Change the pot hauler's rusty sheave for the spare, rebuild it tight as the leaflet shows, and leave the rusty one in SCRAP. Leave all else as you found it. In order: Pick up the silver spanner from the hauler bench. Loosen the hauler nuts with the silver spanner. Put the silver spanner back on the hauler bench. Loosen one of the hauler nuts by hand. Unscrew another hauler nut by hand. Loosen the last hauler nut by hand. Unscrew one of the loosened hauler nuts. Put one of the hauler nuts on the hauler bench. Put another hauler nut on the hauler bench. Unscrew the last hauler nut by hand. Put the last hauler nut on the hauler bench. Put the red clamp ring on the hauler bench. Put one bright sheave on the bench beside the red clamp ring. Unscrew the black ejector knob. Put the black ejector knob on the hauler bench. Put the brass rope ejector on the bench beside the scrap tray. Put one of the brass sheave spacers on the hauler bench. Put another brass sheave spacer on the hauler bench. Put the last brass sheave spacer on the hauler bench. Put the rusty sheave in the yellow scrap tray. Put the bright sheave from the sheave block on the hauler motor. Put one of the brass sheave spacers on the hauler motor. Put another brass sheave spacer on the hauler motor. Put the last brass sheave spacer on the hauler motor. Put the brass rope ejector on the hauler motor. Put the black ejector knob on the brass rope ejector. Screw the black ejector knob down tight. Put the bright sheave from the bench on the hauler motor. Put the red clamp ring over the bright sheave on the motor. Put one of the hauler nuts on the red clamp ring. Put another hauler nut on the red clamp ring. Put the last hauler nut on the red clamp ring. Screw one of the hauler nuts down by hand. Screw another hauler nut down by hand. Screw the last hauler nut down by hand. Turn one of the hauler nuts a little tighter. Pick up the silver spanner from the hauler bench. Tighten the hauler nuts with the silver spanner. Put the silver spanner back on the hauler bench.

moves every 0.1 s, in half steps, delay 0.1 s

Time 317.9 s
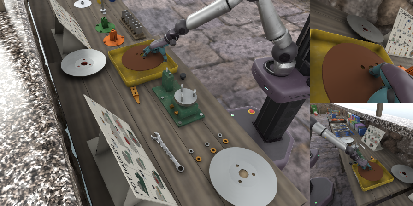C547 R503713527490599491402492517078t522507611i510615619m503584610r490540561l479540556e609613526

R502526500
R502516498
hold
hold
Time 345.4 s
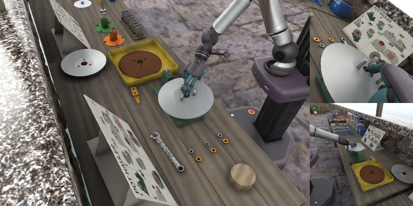C547 R546699459484595474449469420095t517510610i518619618m504622616r490541562l478539556e620619554

R514510510476500516500m500502500
R520504519486500511500
R525504530493500505500
R529496538i502500500m500499502
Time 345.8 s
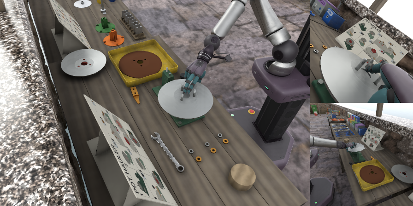C547 R547700460476589462452455424095t518512609i518619618m504624616r490541562l478539556e621631566

R524474534i503501500m500497503
R518452523i504501499m500497503
R510432512i503502499m500497503
R507428505m500497503
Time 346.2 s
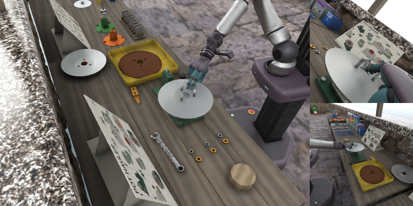C547 R550698465475589462453454425094t519512609i521619618m504622619r490541562l478539556e626630569

R504446501i501500500
Rm500500501
R502488500
Rm500502500
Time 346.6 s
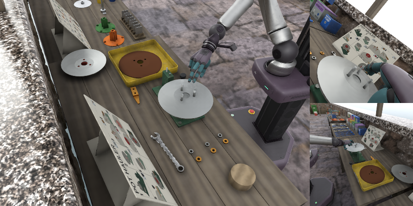C547 R551689465475589462452455425093t519512609i523620618m504619622r490541562l478539556e632624567

hold
Rm500502500
Rt498496502i498494503m500474504r500500501l500500501
Rt497492509i495487506m500437487r500500502l500500502
Rt497492512i494490505m501432469r500499503
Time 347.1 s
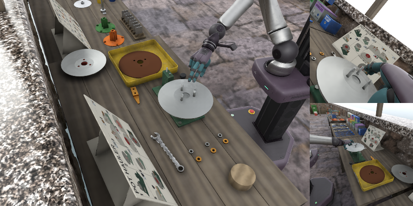C547 R551688465475589462452455425086t518509611i521616619m504605625r490541563l478539557e632624567

Rt498485511m502456461r500500502l501500502
Rt499483505i497497501m501484474r500500501
Rm501494484r500500501
Rt500495499i499499500m501499490
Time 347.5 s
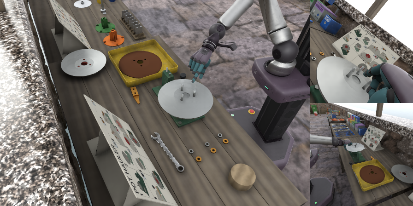C547 R551688465475589462452455425068t515493624i516607623m505546587r490541565l479539559e632624567

Rt500499500m501499492
hold
hold
R502476500t500504501i500492502m500499499
